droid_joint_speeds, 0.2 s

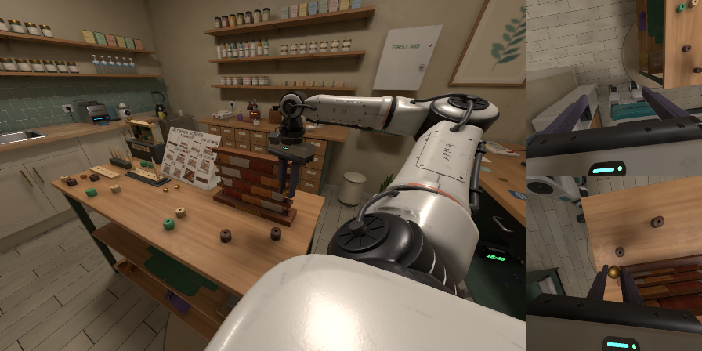R joints 49 119 -43 111 -69 91 -72, 258 -535 212, 0 0 -100, 95 -30 0, 29. L joints 162 10 -126 68 -22 107 -135, 363 85 492, 0 0 -100, 0 -100 0, 128. Torso joints 390. Base. Head -63 29. Camera 111 -81 527, 40 -78 -48, -89 -45 0

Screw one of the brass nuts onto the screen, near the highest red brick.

[-0.27, -0.24, 0.74, -0.83, -0.01, 0.71, -1.38, 0.85, 0.00, 0.01, 0.00, 0.01, 0.00, -0.01, 0.00, 0.00, 0.002, 0.000, 0.000, 0.00, 0.00, 0.00]
